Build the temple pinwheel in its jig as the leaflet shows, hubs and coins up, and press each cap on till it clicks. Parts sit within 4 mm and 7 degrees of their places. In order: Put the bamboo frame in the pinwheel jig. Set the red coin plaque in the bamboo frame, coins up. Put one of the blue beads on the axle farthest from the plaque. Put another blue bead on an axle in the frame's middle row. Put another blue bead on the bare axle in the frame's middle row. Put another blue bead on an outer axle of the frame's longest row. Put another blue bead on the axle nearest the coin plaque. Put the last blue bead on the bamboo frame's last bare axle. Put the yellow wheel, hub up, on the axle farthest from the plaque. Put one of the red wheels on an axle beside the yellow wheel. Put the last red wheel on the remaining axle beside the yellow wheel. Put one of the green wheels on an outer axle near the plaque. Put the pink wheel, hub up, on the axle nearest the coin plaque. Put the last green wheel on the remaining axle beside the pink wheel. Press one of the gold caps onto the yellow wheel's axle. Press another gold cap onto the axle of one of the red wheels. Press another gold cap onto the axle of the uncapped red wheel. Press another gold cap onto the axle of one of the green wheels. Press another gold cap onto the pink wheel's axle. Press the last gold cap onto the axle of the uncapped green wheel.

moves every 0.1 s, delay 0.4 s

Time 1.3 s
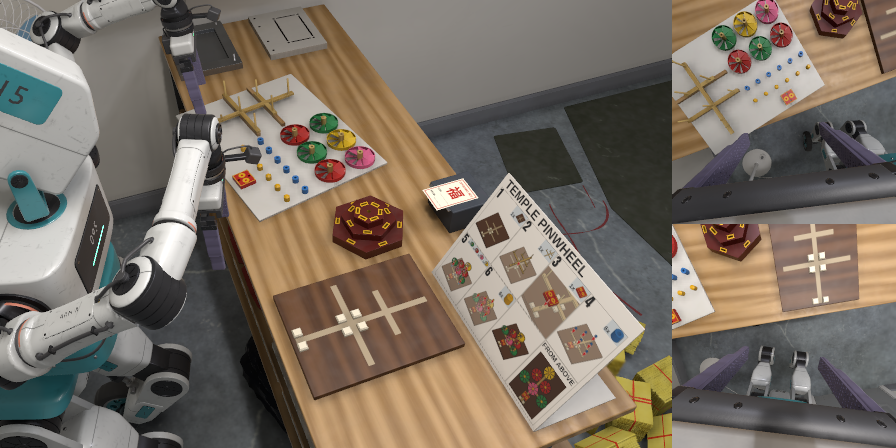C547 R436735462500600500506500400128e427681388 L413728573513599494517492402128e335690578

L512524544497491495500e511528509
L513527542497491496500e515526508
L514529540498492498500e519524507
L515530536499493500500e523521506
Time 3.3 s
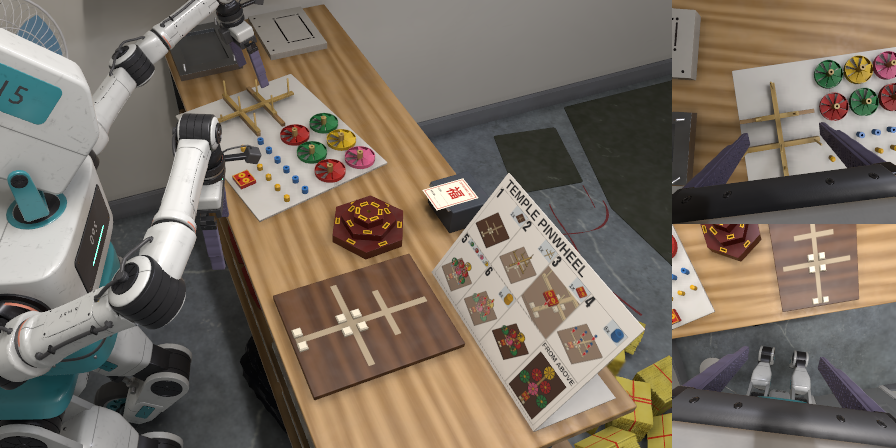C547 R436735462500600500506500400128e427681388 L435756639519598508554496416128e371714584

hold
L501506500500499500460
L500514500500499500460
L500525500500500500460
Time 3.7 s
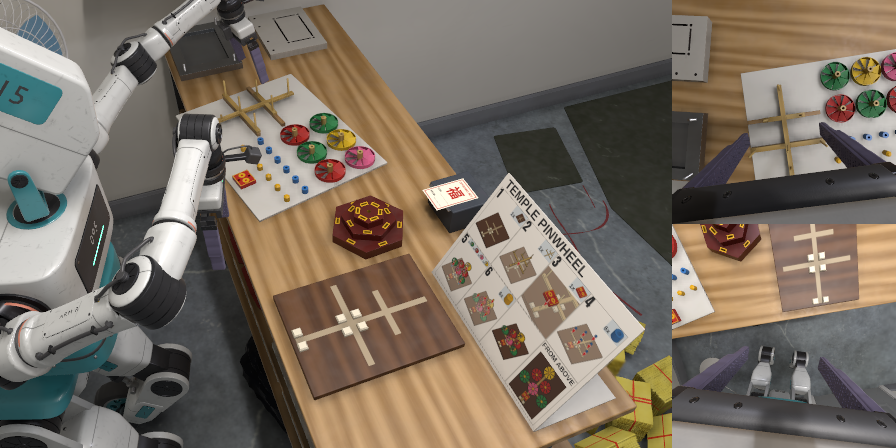C547 R436735462500600500506500400128e427680388 L435754642518598511554500416128e373712584

L500533501
L501536501500500500460
L501534500500500500460
L500528500500500500460
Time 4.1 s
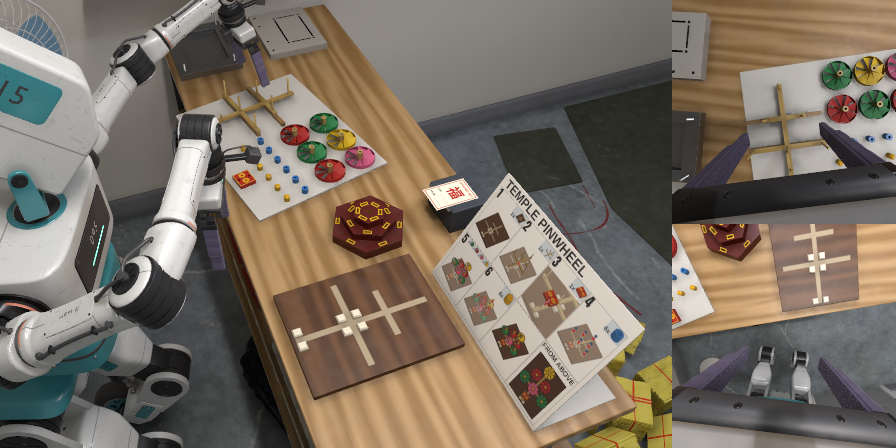C547 R436735462500600500506500400128e427680388 L435758642518598511555500417128e372713584

L500523500500500500460
L500521500500500500480
L500520500
L500518500
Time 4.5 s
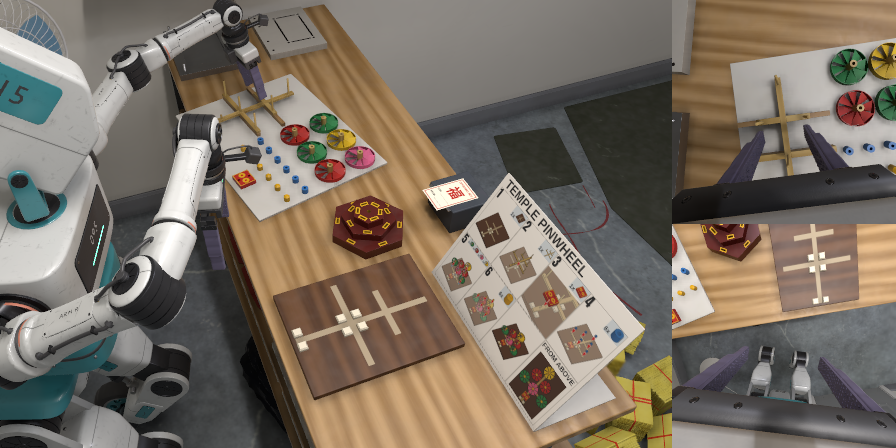C547 R436735462500600500506500400128e427680388 L435773642517598512555500417061e368718585

L500514500
L500507500
hold
hold
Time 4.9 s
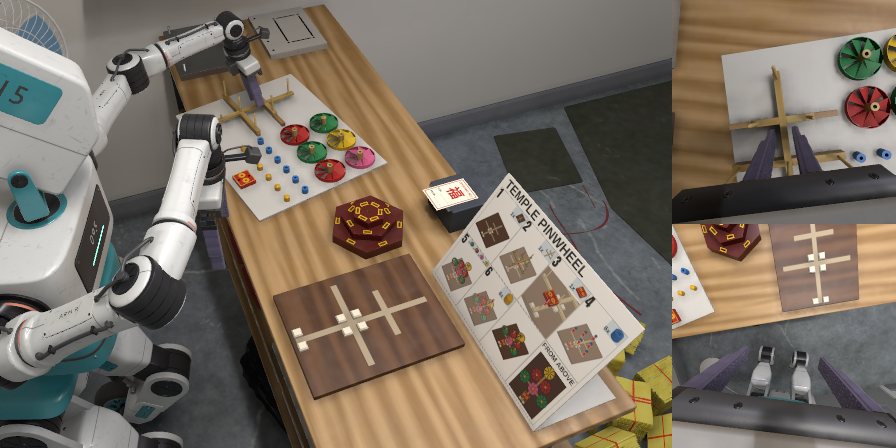C547 R436735462500600500506500400128e427680388 L435782642517598512555501417030e367720586

L500500500500500500470
hold
hold
hold
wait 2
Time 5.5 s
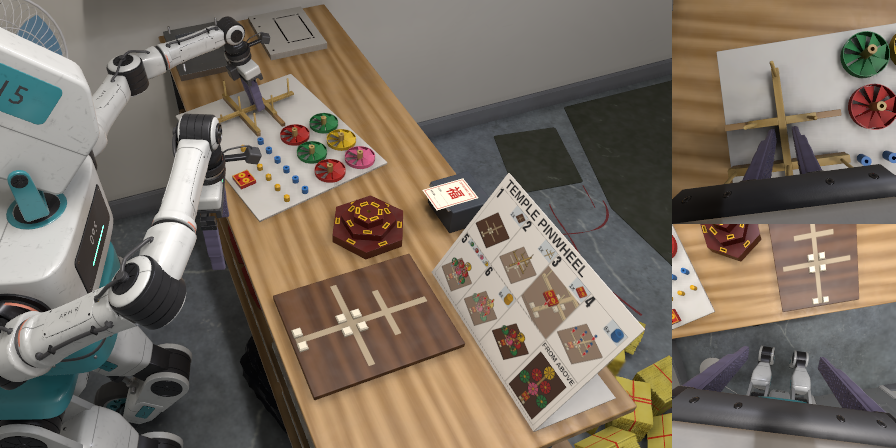C547 R436735462500600500506500400128e427680388 L435785642517598512555501417030e367721586

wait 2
L500492500
L500482500
L500467499
L500456497
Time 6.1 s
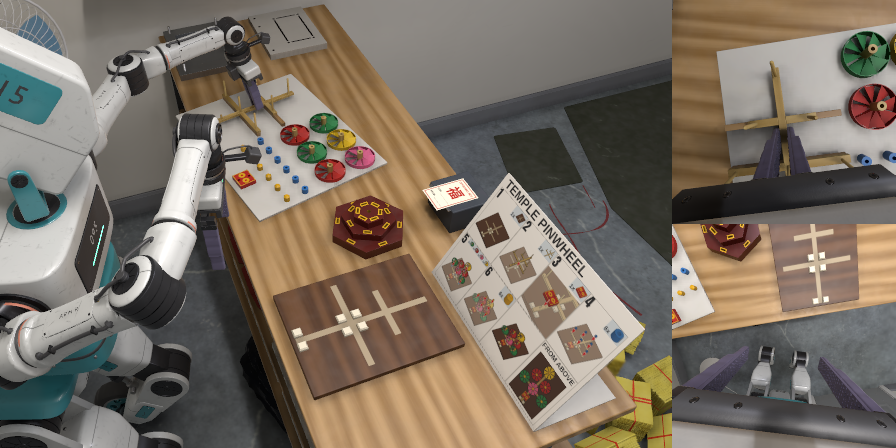C547 R436735462500600500506500400128e427680388 L435785642517598512555501417013e367721586

L502453487
L504457476
L506469463500498500500
L507482453500496500500
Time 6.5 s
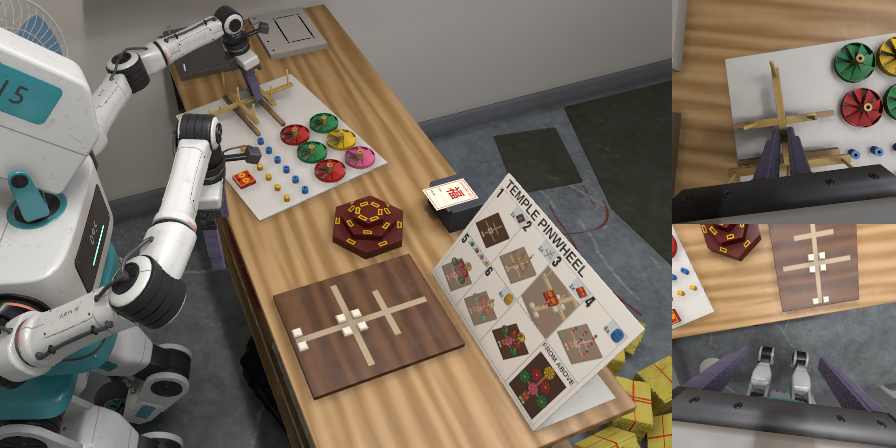C547 R436735462500600500506500400128e427680388 L435775642517598512555500417013e367720585

L507492448499496500500
L508496447498496501500
L509497446498497501500
L509497445499497500500
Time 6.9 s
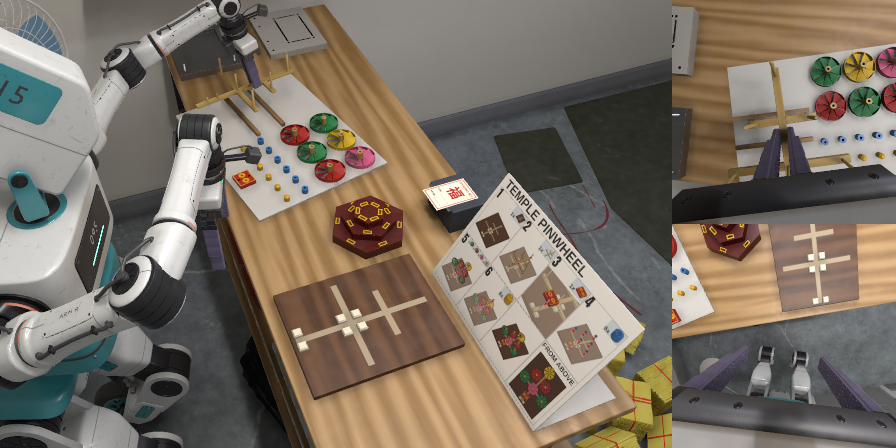C547 R436735462500600500506500400128e427680388 L437759629517598513557501418013e365717586

L508497446499497500500e503496499
L508497446498497500500e508495498
L509497445498497500500e513495498
L509497445499497501500e518495497
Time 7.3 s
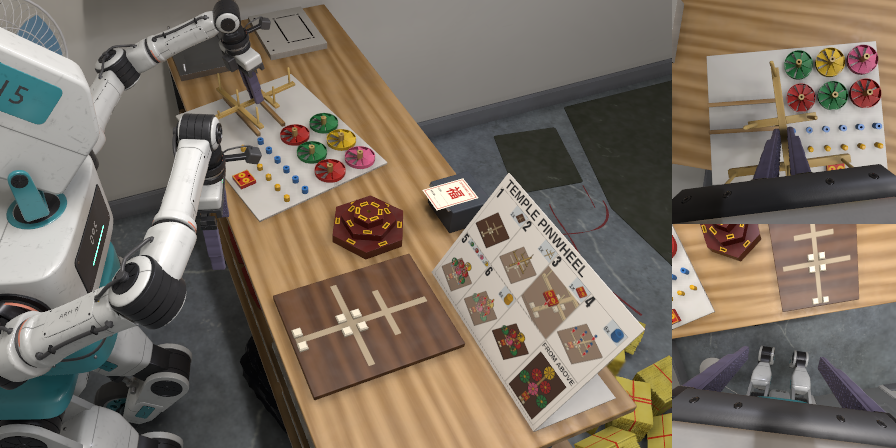C547 R436735462500600500506500400128e427681388 L441756606516598514561501421013e361718586

L508497446499497501500e521494496
L509497446499497500500e523494495
L509496446499497500500e526491493
L508496446499497501500e531490490
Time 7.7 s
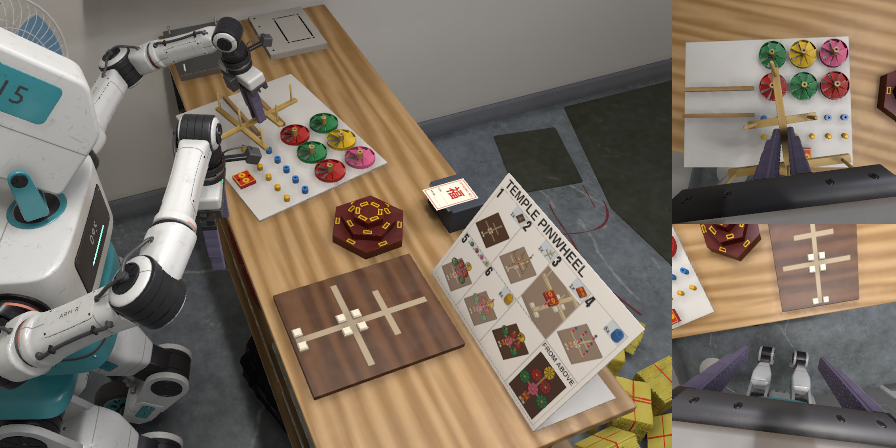C547 R436735462500600500506500400128e427681388 L444754583516598515565501424013e364716586

L508496447499497500500
L509496447499497500500
L509496447499497500500
L508496446500497500500e534484479
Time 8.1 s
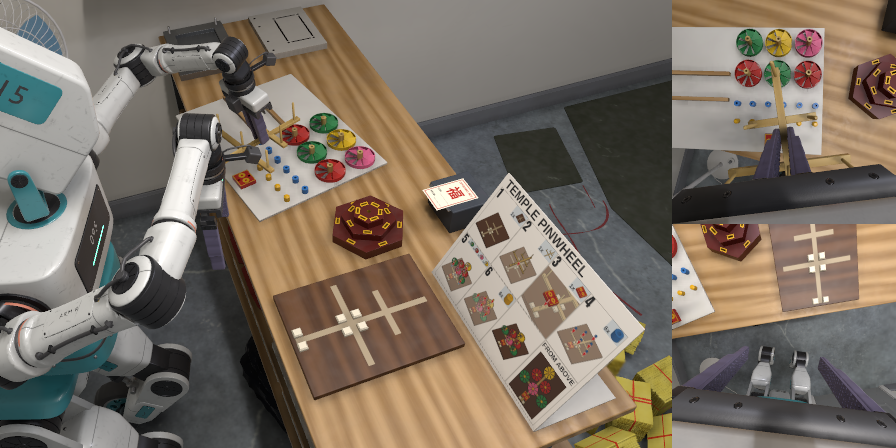C547 R436735462500600500506500400128e427680388 L448753559515598515569501428013e374713583

L508496448500497500500e531478476
L508495452499497500500e525474476
L506497464499498500500e518481481
L503498477
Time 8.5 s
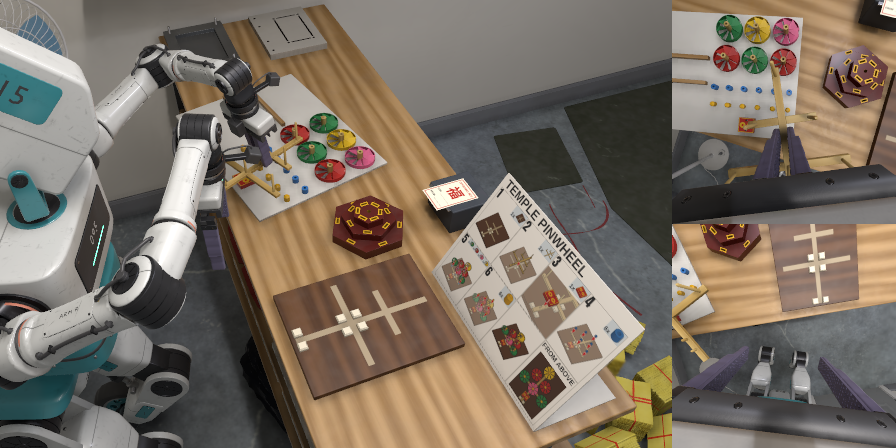C547 R436735462500600500506500400128e427681388 L451751536514598516573501431013e389709577

L501499490499499500500
L501500497
hold
hold
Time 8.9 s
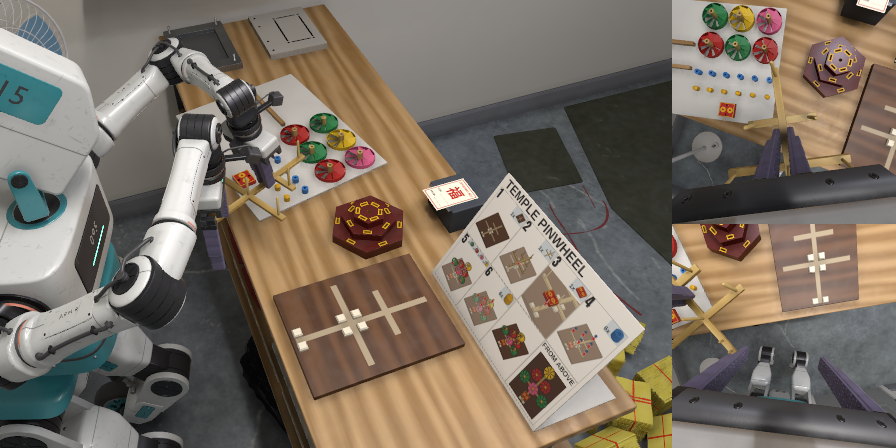C547 R436735461500600500506500400128e427680388 L454749518513598517575501434013e401700566

hold
B500500496
B500500489
B500500481
B500500473
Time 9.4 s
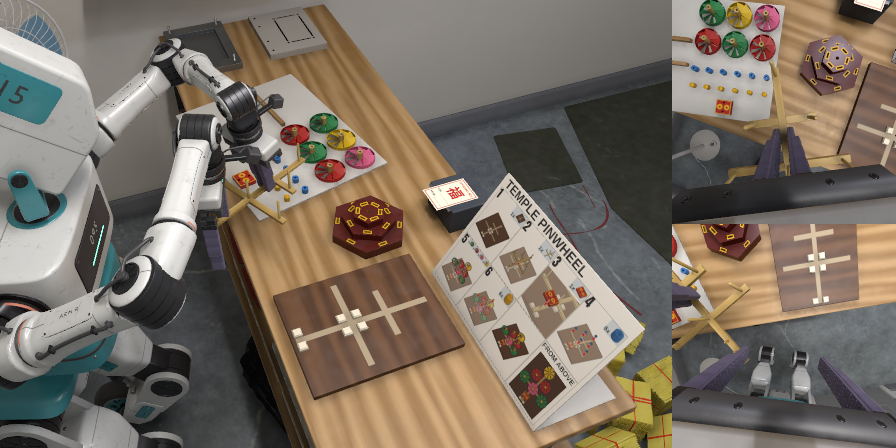C547 R436735462500600500506500400128e427680388 L454749516513598516576500435013e402699565

L500499499 B500500466
R500500499 B500500459
B500500452
B500500445
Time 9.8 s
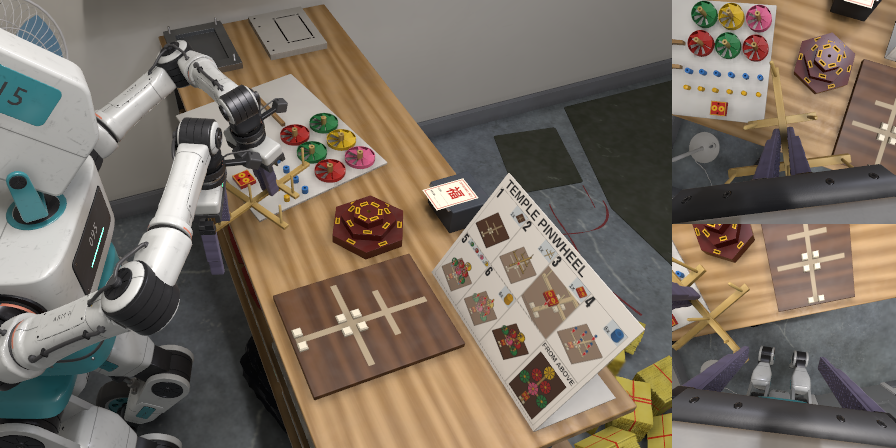C547 R437735458500600500502500400128e425680386 L457749512514598515573500432013e406699563

B500500440
L501500499 B500500435
L500500499500501499500 B500500430
B500500426
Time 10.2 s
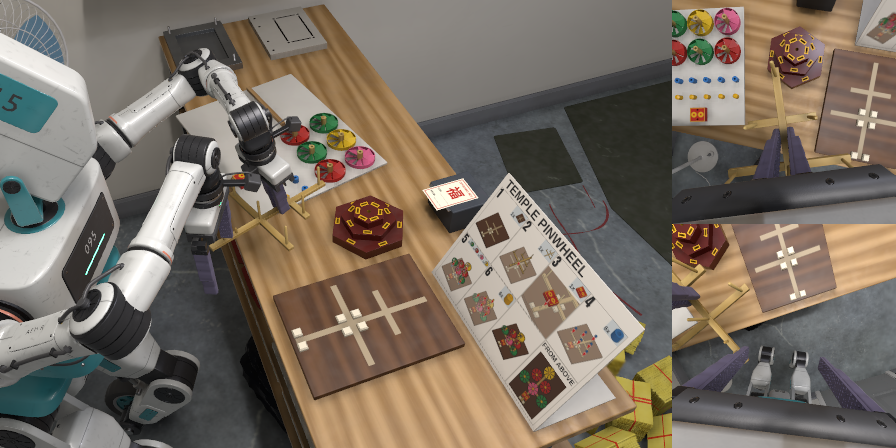C547 R437735445500600500489500401128e417680376 L464749496516598513563501422013e420699554

L500500500500500500500 B500500423
B500500420
R500500499 B500500418
B500500418
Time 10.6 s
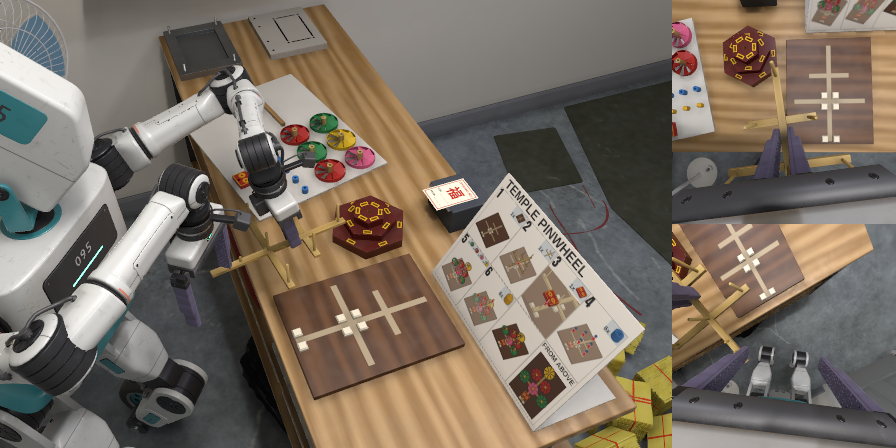C547 R435735426500600500469500405128e401681363 L471749470519598510545500411013e439699537

B500500418
B500500418
B500500419
B500500421
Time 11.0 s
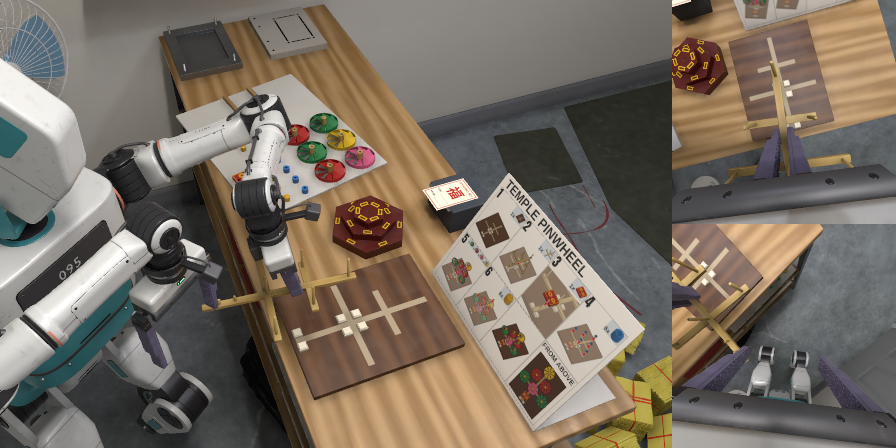C547 R427735405500600500447500415128e379681352 L473749438520598505522501403013e458699512

B500500424
B500500427
B500500431
B500500436
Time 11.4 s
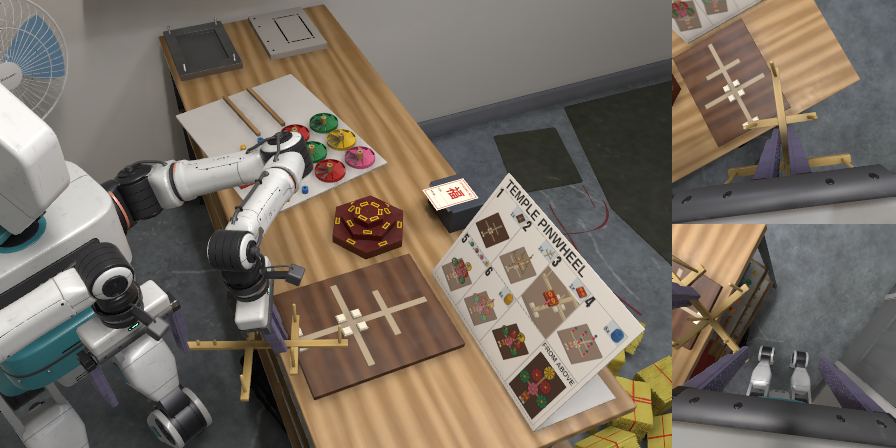C547 R413735386500600500427500431128e354681346 L467749407521598500498501400013e470699481

R500500501 B500500442
B500500448
B500500454
B500500461
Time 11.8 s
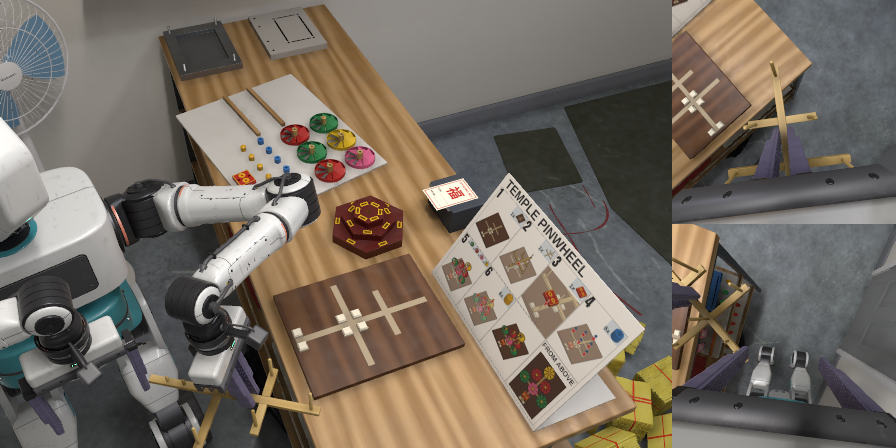C547 R398735372500600500414500449128e331681347 L455749381520598496476501403013e474699453

L500499501 B500500468
R501500500 L501499501 B500500475
B500500483
R501500500 L501500501 B500500491
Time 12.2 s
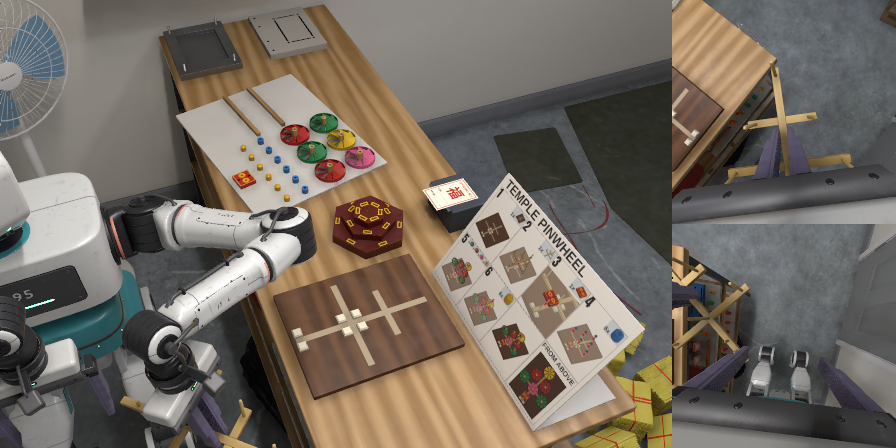C547 R386735365500600500407500463128e314681350 L443749365519598493461501408013e473699431

B504500498
B515500501
B531500501
B545500500
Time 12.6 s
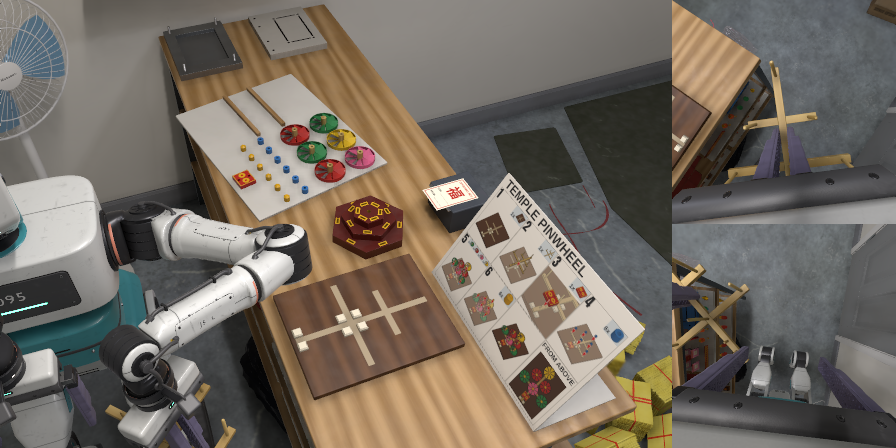C547 R380735362500600500405500469128e307681353 L437749359519598491455500411013e472699421

B553500499
L500501499 B555500499
B551500500
B541500500
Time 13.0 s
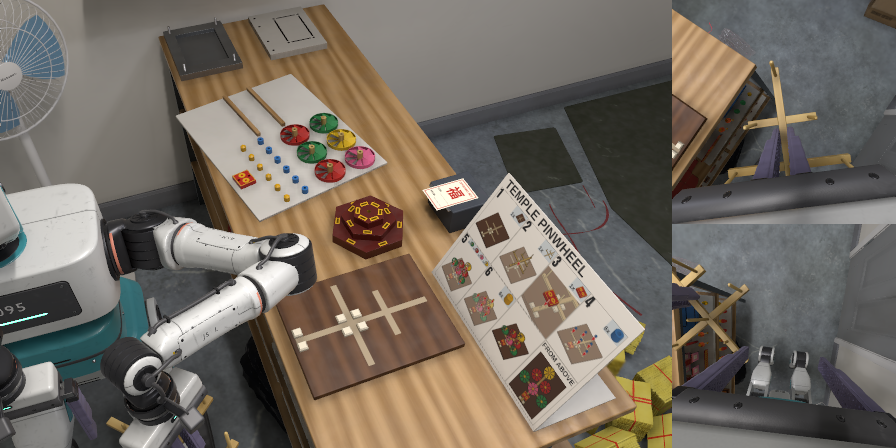C547 R383735354500600500405500469128e309680347 L440749351519598490455500411013e474699415

B527500500
B512500500
B502500505
B498500515
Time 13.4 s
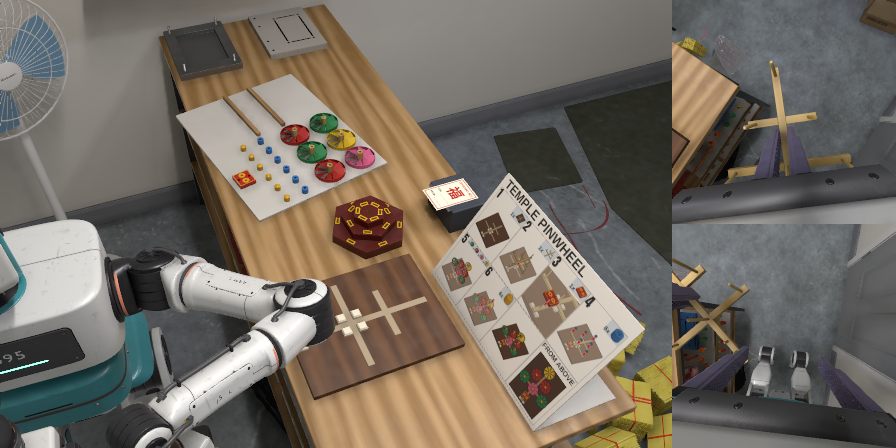C547 R390735331500600500405500469128e316681325 L448750328519598491455501411013e481699393

B498500526
R501500500 L501500501 B500500537
B501500547
R501500501 B501500556
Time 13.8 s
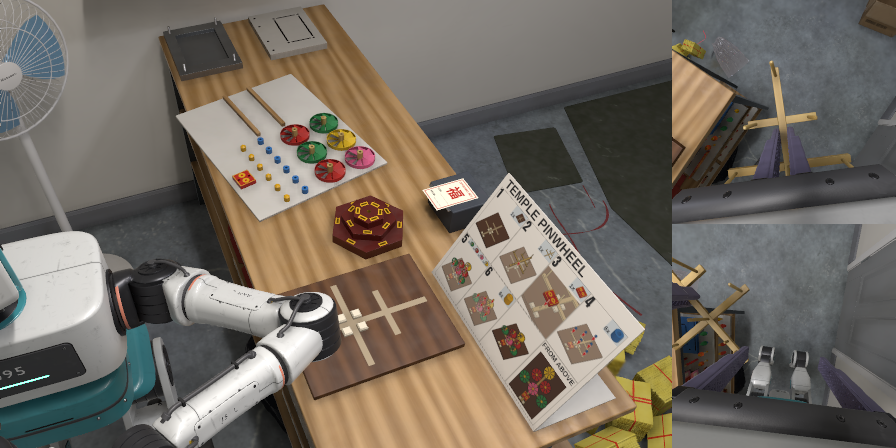C547 R393735327500600500405500468128e319681318 L450749325519598491456501410013e483699386

B500500563
L501500501500499500500 B500500569
B500500574
B500500577
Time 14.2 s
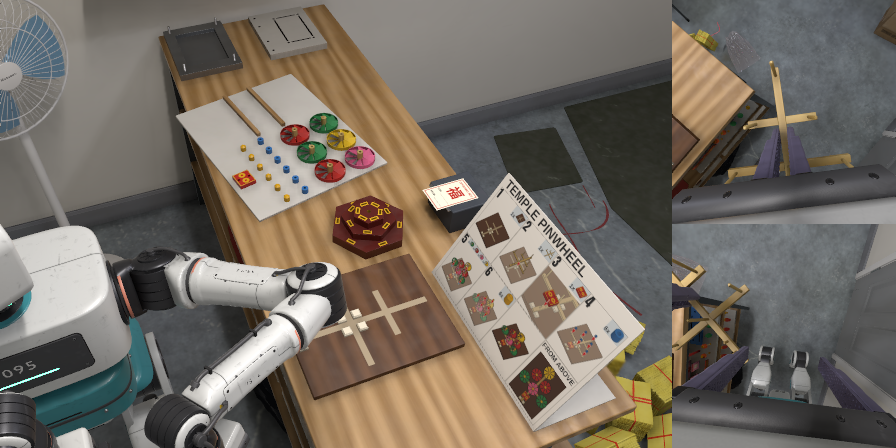C547 R403735333500600500410500457128e329681315 L460749337520598494467500405013e486699401

B500500578
B500500577
B500500574
B500500570
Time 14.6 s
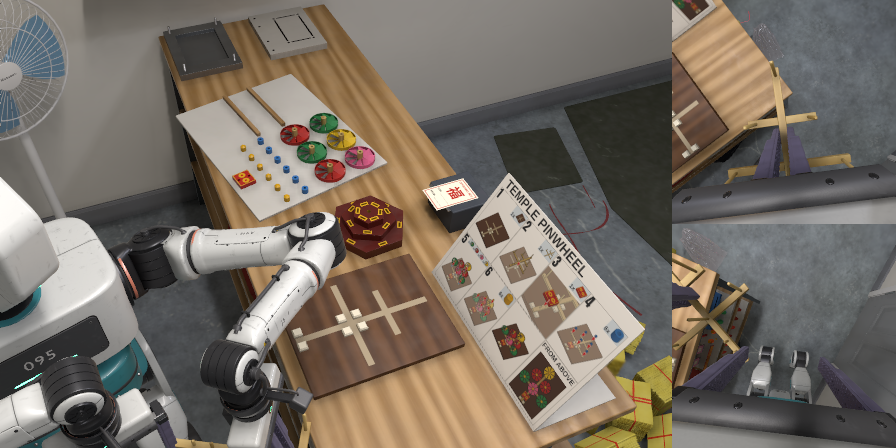C547 R419735345500600500421500438128e350680312 L474749362521598498489500401013e485699428

B500500565
B500500558
B500500550
L500499499 B500500540
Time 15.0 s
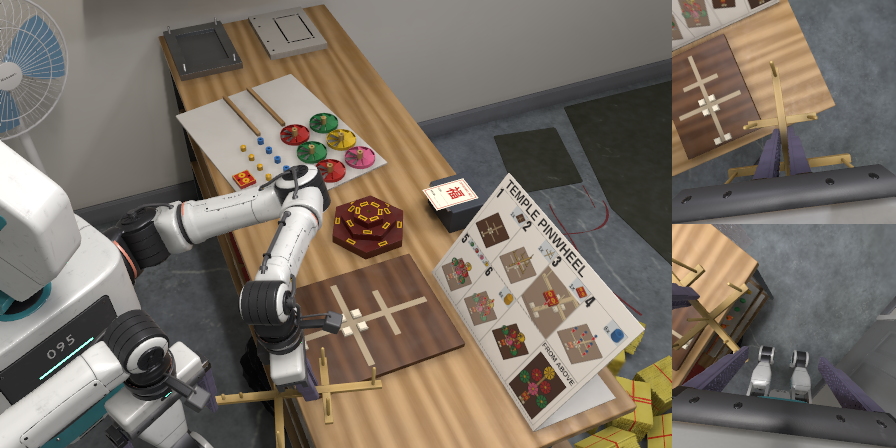C547 R433735362500600500438500422128e374680313 L483749390521598503513500401013e478699458

B500500530
R500500499 L499500499 B500500518
L500500499 B500500507
L500500498
